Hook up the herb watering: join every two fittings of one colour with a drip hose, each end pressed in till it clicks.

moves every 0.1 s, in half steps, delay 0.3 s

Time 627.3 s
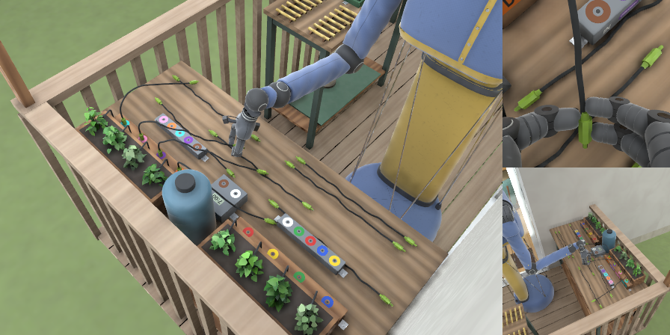C555 R482828509463593494500506600006t500483658i515507659m485515659e602800599

R428472584488488554500e560496570
R425476587492490555500e535484594
R424478588495492555500e521480594
R422482584499496557500e513482574
R420486575503500558500e502488545
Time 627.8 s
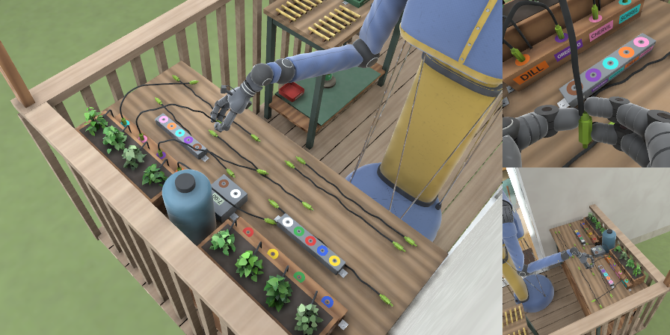C555 R463816528430567476483518597006t500483658i515507659m485515659e617800614

R414498555506506558500e487496507
R408512537505510554500e465504470
R401526513502510540500e441508443
R398536496503510523500e422508431
R404536487501508510500e415502435
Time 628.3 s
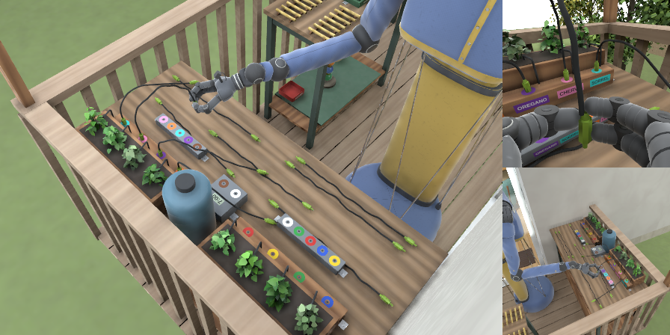C555 R439813546407526476477506597006t500483658i515507659m485515659e615797622

R418530488500506503500e422496445
R444520491
R469510494
R486502497
hold
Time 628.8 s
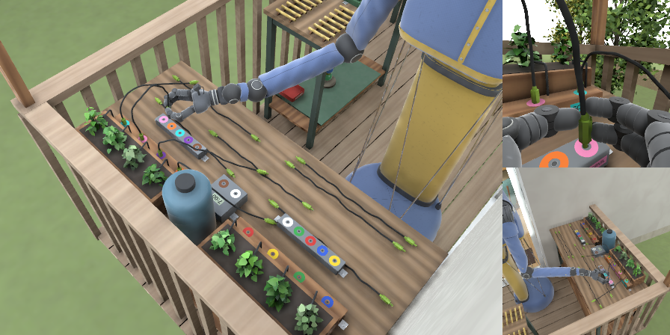C555 R414822545402512482482502598006t500483658i515507659m485515659e596797608

hold
hold
R504504501499500499500
R506510503
R507512504496502499500
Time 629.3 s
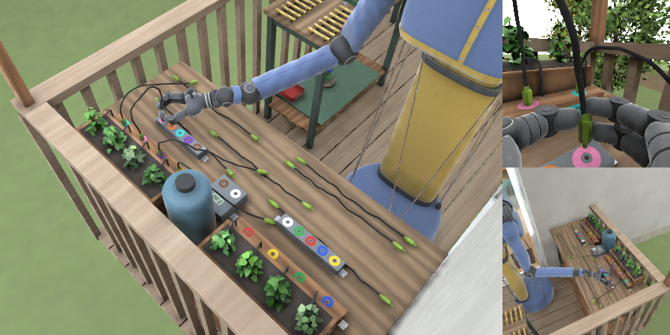C555 R411823544402512482482502598006t500483658i515507659m485515659e594797607

R506510506496502499500
R501506501
R497504500499500499500
R496502499
R497502500
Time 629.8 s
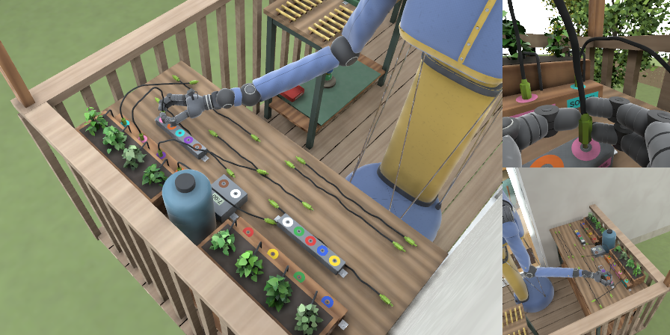C555 R412827545402513483483505598006t500483658i515507659m485515659e595798606

R500502500
R503504500
R504504501
hold
hold
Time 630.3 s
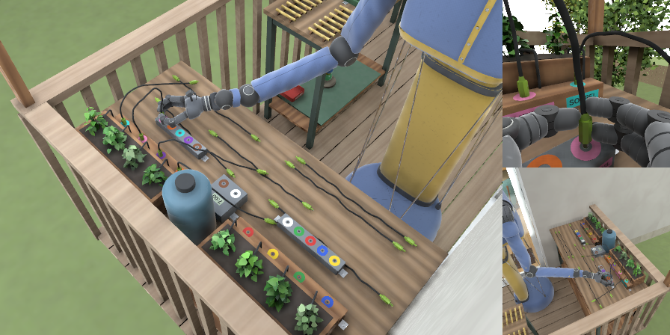C555 R410828545402514483483505598006t500483658i515507659m485515659e594797605

hold
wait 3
R503506500
R503514500
R504516499
R506520500
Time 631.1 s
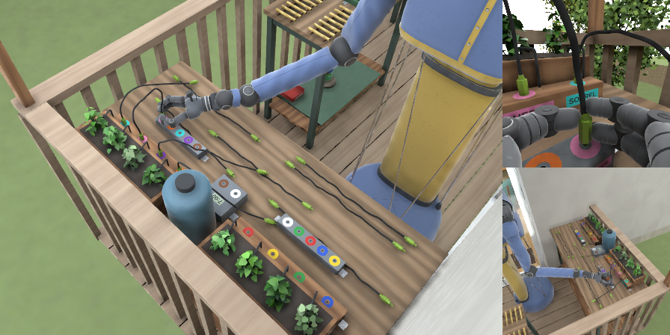C555 R410829545402514483483505598006t500483658i515507659m485515659e594797604

R504526501
R503528500
R504524499501500499500
R504522499
R504512499
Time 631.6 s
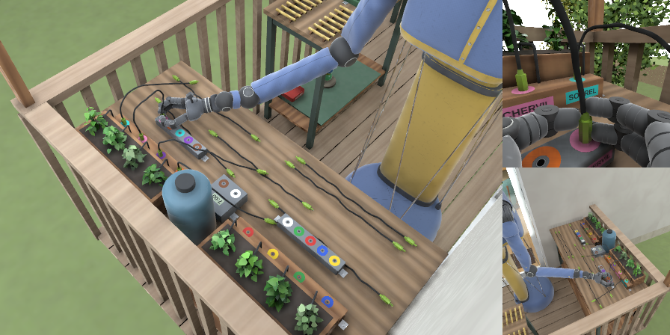C555 R410831545402513483483505598006t500483658i515507659m485515658e593797604

R504502499e498500507
R504498499
R504494499
hold
R504494499
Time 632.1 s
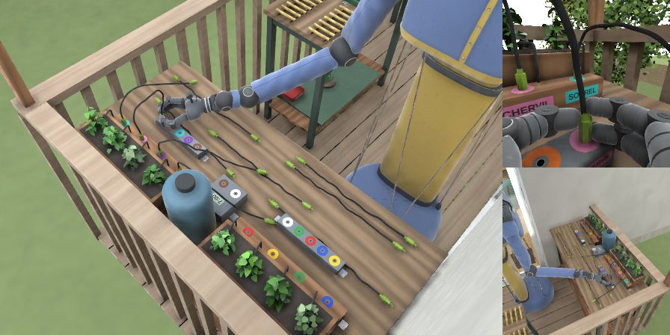C555 R410831545403515483483505598005t500483658i515507659m485515658e593797605

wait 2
Rt500520487i500484490m500484492
Rt500510494i500496496m500493497
Rt500498499i500510500m500503500
Rt500493501i500515501m500507501
Rt500492501i500515501m500507501
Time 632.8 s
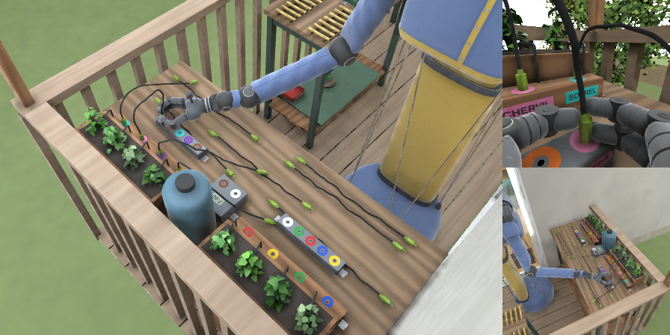C555 R410831545403514483483505598006t500483658i515507659m485515659e594797605

Ri500509501m500506501
Rt500498500i500503500m500503500
Rm500501500
R507492502t500501500i500499500
R517488503m500500501
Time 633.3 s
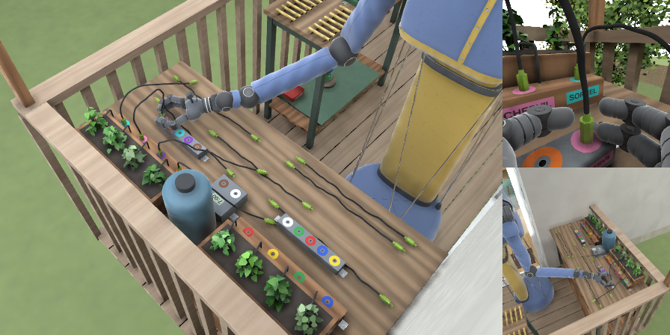C555 R411831545403514483483505598026t500475658i515523660m485523660e594797605

R540484506m500499500
R566478511m500499500
R592476514500498500500
R609472517500494497500e585502556
R616470519503492492500e588494571
R617470520503492486500e585486576
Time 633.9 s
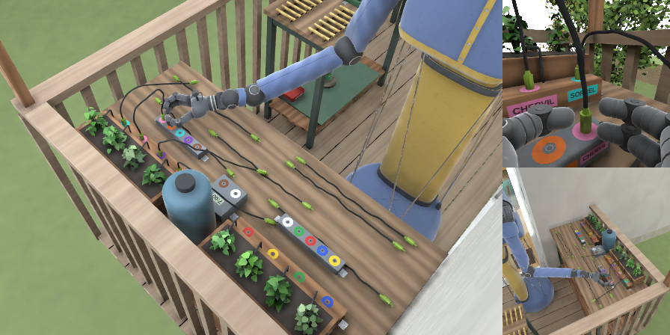C555 R421828547403515483483505598024t500476659i515523660m485523660e606799611

R617470512505490479500
R615472497507484473500
R604476469509482469500
R586480436509480469500e502488537
R569486408509482469500e476498510
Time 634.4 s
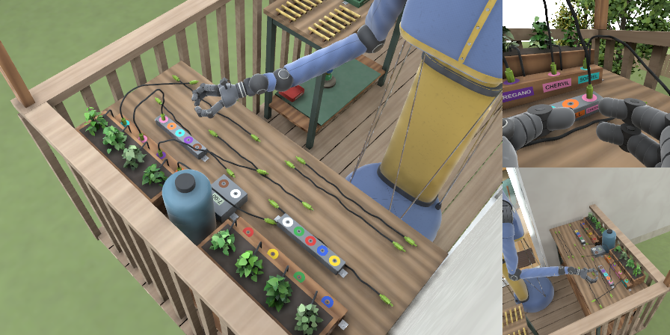C555 R452821551407528476476504597024t500476659i515523660m485523660e629795630

R558492393510484470500e461506485
R551492389507486470500
R551492389505492468500
R553492388500500466500e466526413
R553492388498506466500e469526396
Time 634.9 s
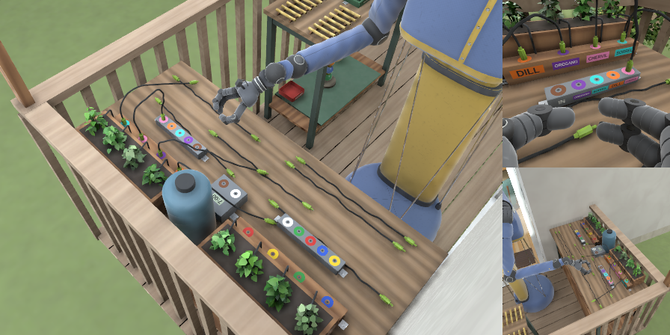C555 R472819531423554466463505593024t500476659i515522660m485523660e625796630

R551492389498512466500e465522395
R548492389500516466500e446512407
R550492388500518466500e416502428
R551492386503520469500e393492442
R551492389505520470500e385486436
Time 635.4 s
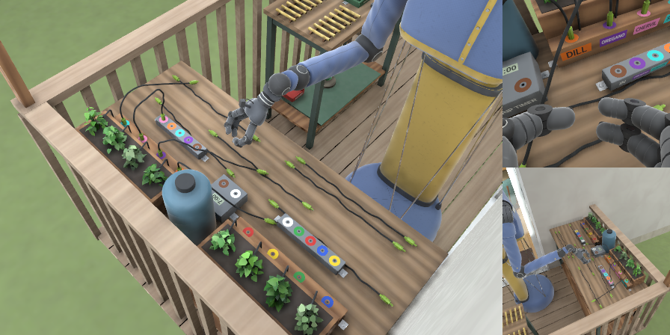C555 R486818501441574469470516594024t500476659i515522660m485523660e614801608

R554492386506520472500e392482421
R553492388507522476500e402478405
R553492385507522479500e424478390
R553490385512522480500
R553492388513524482500
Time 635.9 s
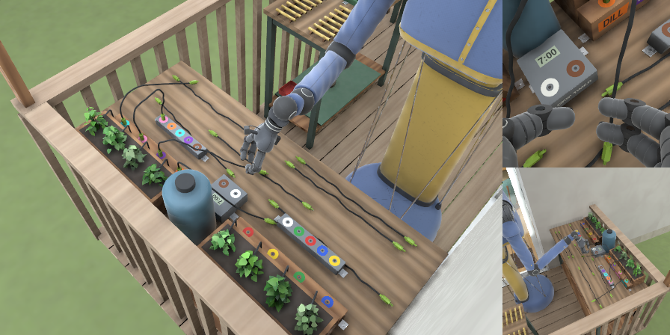C555 R500818472457589482493517598024t500476659i515522660m485523660e581795593

R551496386514524483500
R551504386517524483500
R540524409520520486500
R522552445517514489500
R506560480511508492500
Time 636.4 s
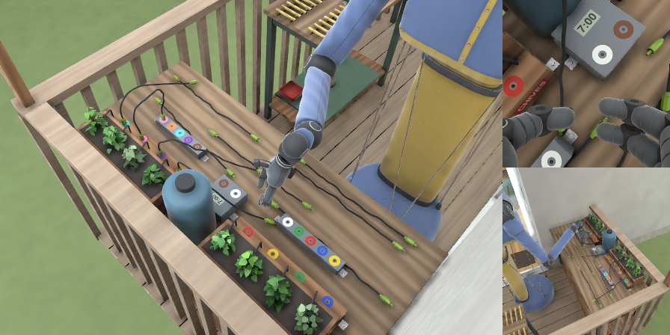C555 R512818445468595500515505599024t500476659i515522660m485523660e565787567

R500546500504504496500
R497524506
hold
hold
hold
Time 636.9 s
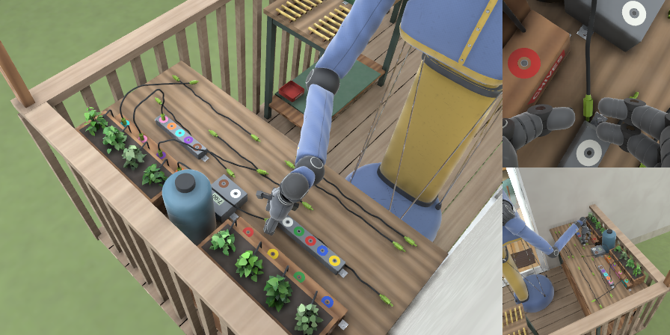C555 R517830433478596517527490596024t500476659i515522660m485523660e566783546

hold
R497522506499494499500
R491544514497488497500
R494542514
R497524506
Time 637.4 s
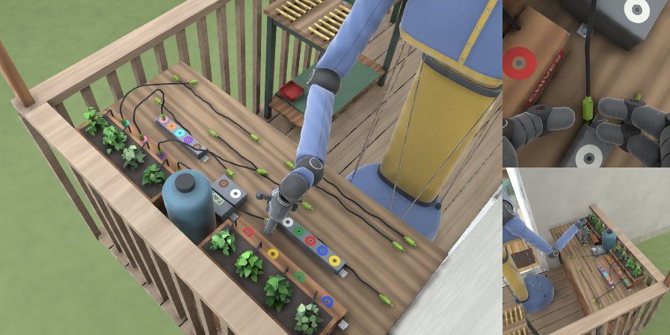C555 R517831432477596516526491596024t500476659i515522660m485523660e567783546

R499514501
R499512501
R499510501
R499506501
hold
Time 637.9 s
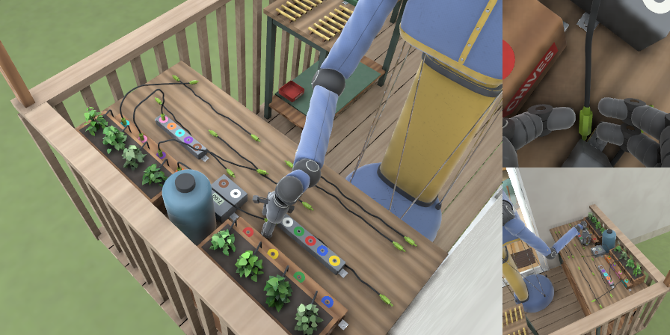C555 R515841435478597513521491597024t500476659i515522660m485523660e571786548

hold
hold
R500496500t500499500
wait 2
Rt500504500i500495500m500495500
hold
Rt500504500i500495500m500495500
Rt500503500i500495500m500495500
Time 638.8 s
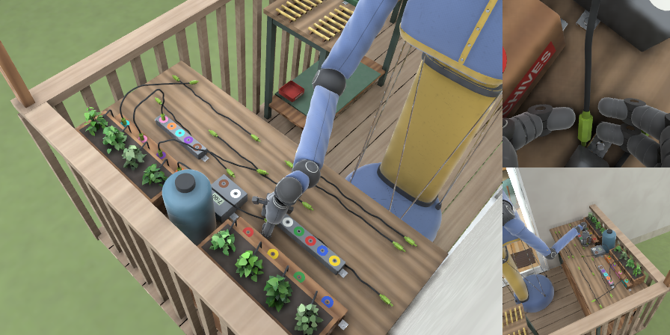C555 R514843435478597513521492597024t500476658i515522660m485523660e572787549

R503494500500500500500t500503500i500495500m500495500
Rt500499500i500495500m500500499
Ri500495500m500501500
Ri500495500
Ri500495500
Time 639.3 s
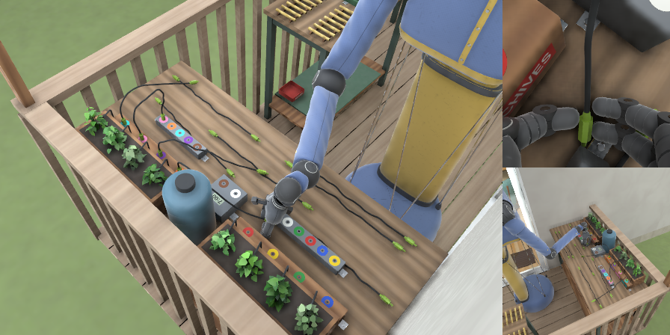C555 R514842435478597513521492597012t500481659i515514660m485516661e572787548

Ri500495500
Ri500495500
Rt500505498i500497498m500496498
Rt500515492i500490493m500489494
Rt500523487i500484489m500482491
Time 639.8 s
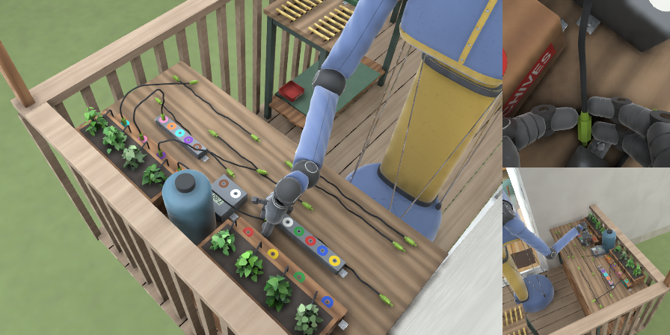C555 R514843435478597513521492597011t500479659i515508661m485517660e572787548

R503492500t500520488i500486491m500485492
R506486500t500516491i500487493m500487494
R503470503499500501500t500516491
R493446507497498503500
R483422520490492507500t500517490m500486493
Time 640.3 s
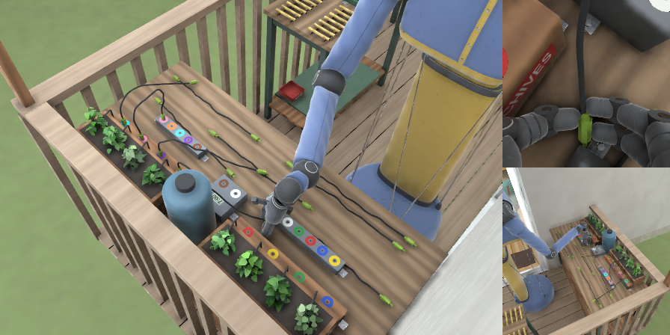C555 R514842435478597513521492597006t500483658i515507659m485515659e572787548

R475404538481484510500t500518489i500486492m500485493e500516566
R472406563477476514500e520528598
R475424589477470519500t500520488i500484491m500483492e541536619
R477442606480466522500t500522486i500482489m500482490e562538632
R477456614484466524500t500523484i500481488m500481489e580536628
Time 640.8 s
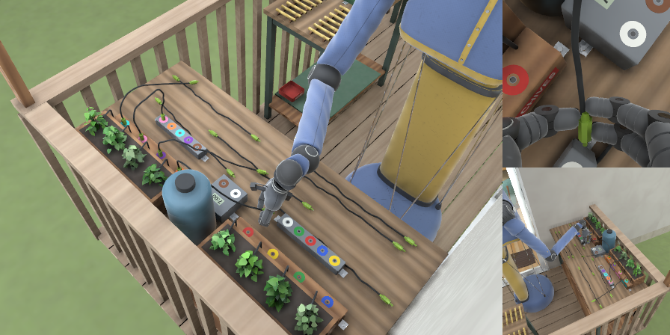C555 R510827439473596504515500599006t500483658i515507659m485515659e569787557

R477462614490468527500t500523485e590530622
R479466613493472530500
R480466611492474532500
R479464613494474537500
R476466616498474541500
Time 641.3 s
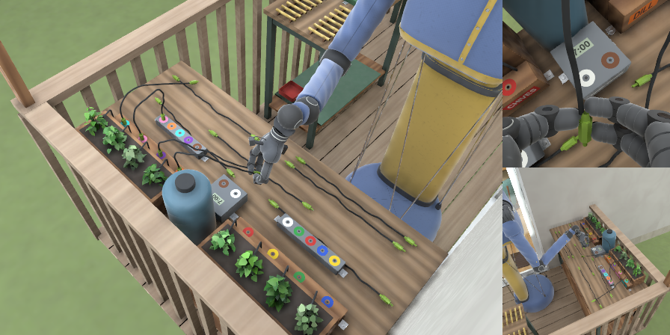C555 R502811468457587476481518597005t500483658i515507659m485515659e591798595

R471470617499478545500e582486624
R462480613498484544500e545470646
R446496605498490544500e526460639
R434514595494500542500e530466602
R422526587488510539500e536480560
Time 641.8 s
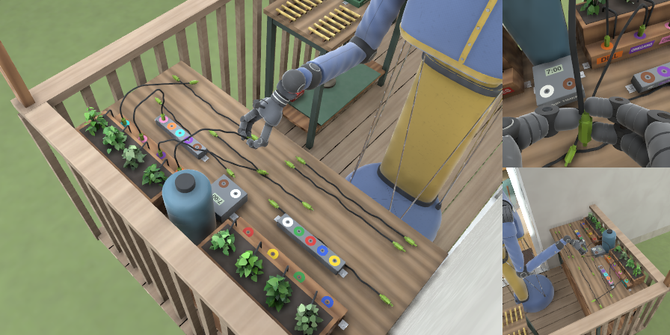C555 R494803498437567461456510589005t500483658i515507659m485515659e616797623

R420534581485516537500e535494525
R418536577485518537500e530500502
R417538578487520535500e519506488
R415538577488520534500e505510476
R411538569490518530500e485514464
